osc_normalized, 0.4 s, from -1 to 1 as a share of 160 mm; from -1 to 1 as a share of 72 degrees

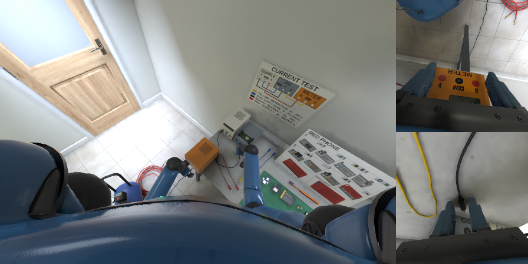R 506 -248 21, 36 0 -93, 2 100 0, 28. L 329 109 64, 20 -16 -97, 62 78 0, 94. Base. Camera 98 8 906, 52 6 -85, 12 -99 0

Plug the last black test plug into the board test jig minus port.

[-0.002, -0.001, -0.016, 0.000, 0.000, 0.005, 0.40, 0.000, 0.000, 0.000, 0.000, 0.000, 0.000, -1.00, 0.000, 0.000, 0.000]
